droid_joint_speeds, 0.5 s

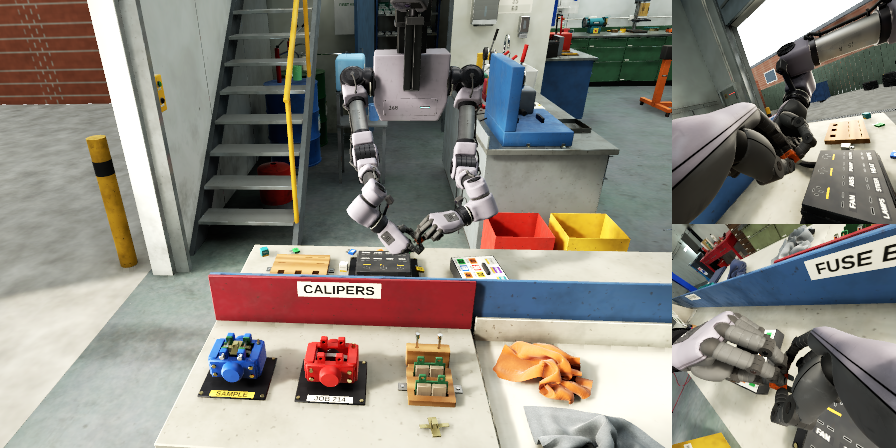R joints 45 -10 48 43 -84 18, 594 17 140, -55 72 -42, 81 33 -49, 13, tips 15 26 108, 22 64 109, 5 45 63, -12 42 56, -28 39 51. L joints 30 -4 74 63 -76 -49, 598 21 157, -2 -62 -78, -54 67 -52, 3, tips 15 -38 124, 21 -56 125, 5 -55 125, -11 -40 62, -27 -38 57. Torso joints 604. Base. Camera 1950 -102 884, -89 -10 -45, -9 100 -3

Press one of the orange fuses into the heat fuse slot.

[-0.01, 0.00, 0.01, 0.00, -0.01, 0.00, 1.00, 0.000, 0.000, 0.000, 0.000, 0.000, 0.000, 0.000, 0.000, 0.000, 0.000, 0.000, 0.000, 0.000, 0.000, 0.000, 0.00, -0.01, 0.00, 0.00, 0.00, 0.00, 1.00, 0.000, 0.000, 0.000, 0.000, 0.000, 0.000, 0.000, 0.000, 0.000, 0.000, -0.002, -0.009, 0.000, -0.002, -0.008, 0.000, -0.057, -0.132, -0.226]
